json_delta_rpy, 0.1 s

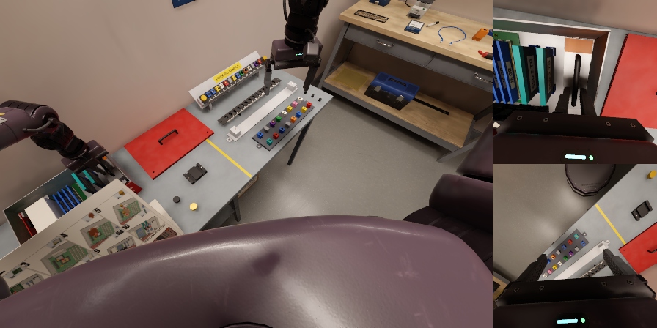R 536 -201 340, 0 0 -100, 0 100 0, 110. L 515 483 74, 0 0 -100, 65 -76 0, 19. Base. Camera 122 -9 666, 48 -8 -87, -17 -99 0

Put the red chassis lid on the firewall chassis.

{"left": {"position": {"x": -0.1, "y": -0.3, "z": 0.7}}}
